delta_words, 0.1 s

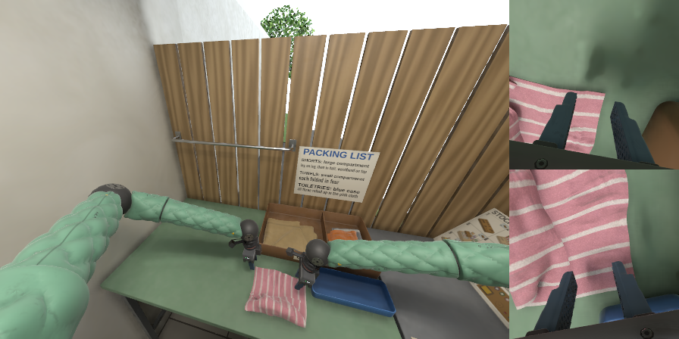R 183 750 423, -22 97 7, 25 -1 97, 39. L -7 765 516, 10 99 -3, 24 1 97, 38. Base. Camera 821, 0 46 89, 100 0 0

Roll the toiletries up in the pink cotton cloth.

R right 15 down 14 away 11 tipleft 2 L right 14 down 7 near 5 tipaway 0 B500500500
